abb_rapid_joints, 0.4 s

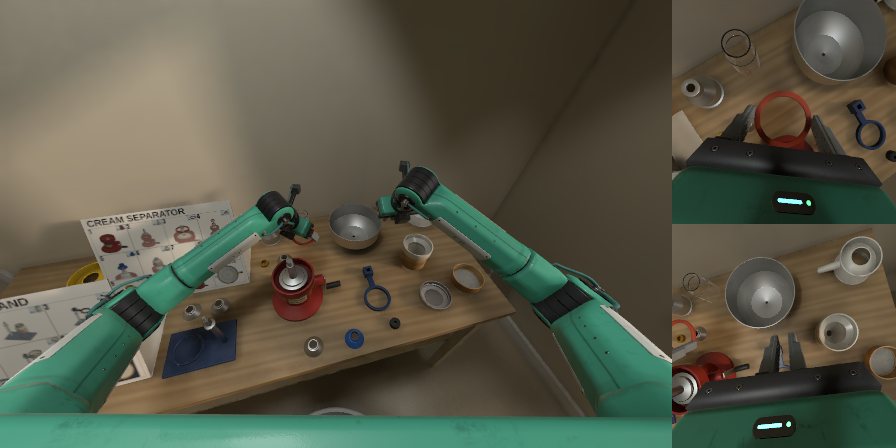R joints 50 32 -50 106 -140 90 43, 657 -156 258, 48 8 -88, 16 -99 0, 13. L joints 45 28 -52 97 -139 78 22, 667 109 172, 41 -22 -88, -47 -88 0, 83. Torso joints 748. Base. Camera 137 0 761, 70 0 -72, 1 -100 0
T_ROB_R: MoveAbsJ [50.3,32.5,-50.5,105.9,-140.1,90.4,42.6], vmax, fine, tool0;
T_ROB_R: g_MoveTo 13.3;
T_ROB_L: MoveAbsJ [44.7,27.9,-52.0,96.7,-139.2,78.1,22.3], vmax, fine, tool0;
T_ROB_L: g_MoveTo 83.0;
Set_torso [748.4];
Set_base [0.0,0.0,0.0];

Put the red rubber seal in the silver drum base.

T_ROB_L: MoveAbsJ [45.1,30.6,-49.8,112.9,-139.7,91.9,36.2], vmax, fine, tool0;
T_ROB_L: g_MoveTo 78.5;
Set_base [0.1,-0.2,0.0];
